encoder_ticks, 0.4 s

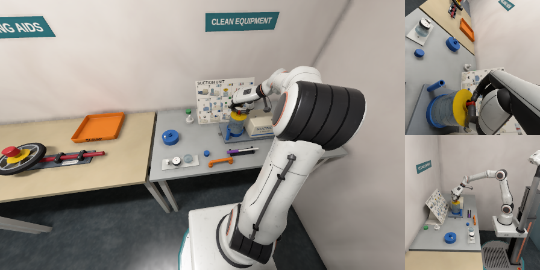R joints 29 15 98 28 68 -137, 643 -168 177, 30 -15 -94, 50 87 2, 0, tips 24 50 154, 26 80 156, 9 64 89, -14 61 79, -31 60 73. Torso joints 465. Base. Camera 20 145 691, 67 -9 -74, -14 -99 0
2380,2215,3158,2367,2817,495,0,24,50,154,26,80,156,9,64,89,-14,61,79,-31,60,73,465,0,0,2048

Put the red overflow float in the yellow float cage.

2380,2217,3162,2371,2813,492,0,26,56,152,27,76,154,9,64,89,-14,61,79,-30,59,73,465,0,0,2048
